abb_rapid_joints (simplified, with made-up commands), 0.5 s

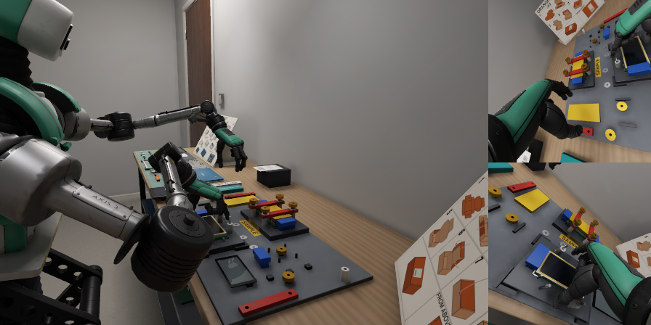R joints 63 25 -75 119 23 -99 78, 433 16 54, 3 0 -100, 100 0 3, 72, tips 15 -12 123, 16 105 124, 6 44 75, -10 41 66, -22 39 60. L joints 77 53 -60 82 98 -71 -36, 579 227 147, 1 -1 -100, -50 87 -1, 65, tips 15 -7 124, 24 -87 125, 6 -87 125, -10 -40 66, -21 -39 60. Torso joints 251. Base. Camera 212 -714 400, 40 89 -23, 91 -41 1
T_ROB_R: MoveAbsJ [62.6,24.8,-74.6,119.1,23.4,-98.8,78.3], v10, fine, tool0;
T_ROB_R: g_MoveTo 71.7;
T_ROB_R: Set_thumb [15.1,-12.2,123.0];
T_ROB_R: Set_index [15.8,105.3,123.6];
T_ROB_R: Set_middle [5.7,43.8,74.7];
T_ROB_R: Set_ring [-9.9,40.7,65.7];
T_ROB_R: Set_little [-21.5,38.9,59.7];
T_ROB_L: MoveAbsJ [77.3,52.7,-60.1,82.4,98.0,-71.2,-36.5], v10, fine, tool0;
T_ROB_L: g_MoveTo 65.3;
T_ROB_L: Set_thumb [15.2,-6.6,124.1];
T_ROB_L: Set_index [23.8,-86.5,125.3];
T_ROB_L: Set_middle [6.0,-87.4,125.0];
T_ROB_L: Set_ring [-9.7,-40.4,65.8];
T_ROB_L: Set_little [-21.1,-38.9,59.7];
Set_torso [251.2];
Set_base [0.0,0.0,0.0];

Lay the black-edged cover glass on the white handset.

T_ROB_R: MoveAbsJ [65.8,32.2,-68.0,126.3,31.5,-103.0,75.3], v150, fine, tool0;
T_ROB_R: g_MoveTo 45.8;
T_ROB_R: Set_thumb [15.3,5.3,124.1];
T_ROB_R: Set_index [15.0,83.4,125.4];
T_ROB_R: Set_middle [5.7,43.9,74.6];
T_ROB_R: Set_ring [-10.0,40.7,64.9];
T_ROB_R: Set_little [-21.3,38.8,59.7];
T_ROB_L: MoveAbsJ [77.4,52.7,-60.1,82.5,97.9,-71.3,-36.3], v10, fine, tool0;
T_ROB_L: g_MoveTo 65.4;
T_ROB_L: Set_thumb [15.2,-6.4,124.8];
T_ROB_L: Set_index [23.8,-86.6,125.0];
T_ROB_L: Set_middle [6.0,-87.2,124.9];
T_ROB_L: Set_ring [-9.8,-40.3,64.9];
T_ROB_L: Set_little [-20.9,-38.8,59.7];
Set_base [0.0,0.1,0.0];
